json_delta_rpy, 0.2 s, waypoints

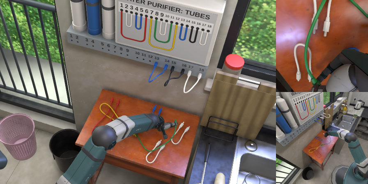R 730 -270 94, 70 -65 -31, 8 50 -86, 2, tips 16 35 124, 16 58 125, 7 45 63. Base. Camera -333 -455 1649, 59 22 -78, 40 -91 4

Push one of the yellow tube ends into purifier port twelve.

{"arm": {"position": {"x": 32.6, "y": 22.5, "z": -22.9}, "rotation": {"roll": -2.1, "pitch": 7.8, "yaw": 8.6}, "grip": 0.00, "thumb": {"thumb_x": 1.1, "thumb_y": 16.8, "thumb_z": -6.0}, "index": {"index_x": 3.1, "index_y": -17.8, "index_z": -6.9}, "middle": {"middle_x": 0.0, "middle_y": 0.1, "middle_z": 0.0}}, "base": {"forward": 0.1, "left": 0.0, "turn_left": 0.0}}
